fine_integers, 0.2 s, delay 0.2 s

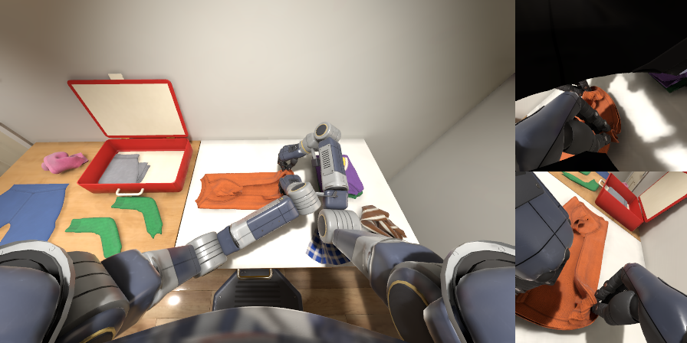R 555 -123 820, 0 0 -100, 17 99 0, 0, tips 15 41 125, 23 52 126, 4 48 125, -13 47 121, -27 49 109. L 431 -137 820, 4 0 -100, -100 0 -4, 0, tips 14 -38 125, 22 -50 126, 5 -52 126, -13 -47 122, -28 -49 110. Base. Head 0 54. Camera 106 -1 1430, 58 0 -81, 0 -100 0
55479,-12286,82005,2706,31271,13,0,1490,4103,12471,2251,5185,12617,424,4812,12543,-1266,4669,12149,-2745,4903,10946,43099,-13651,81971,-22030,22010,-385,0,1445,-3774,12481,2186,-5048,12571,488,-5231,12606,-1254,-4718,12164,-2768,-4879,10951,0,0,0,10,9500

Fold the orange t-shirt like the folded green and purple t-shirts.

55543,-11987,82451,2714,31277,33,0,2056,7977,10278,1801,2753,11403,554,3709,11930,-1264,4736,12147,-2749,4923,10943,43075,-13326,82496,-22024,22003,-369,0,2042,-7659,10435,1822,-2782,11480,475,-4149,12006,-1237,-4741,12116,-2771,-4910,10948,-2,-2,0,29,9497
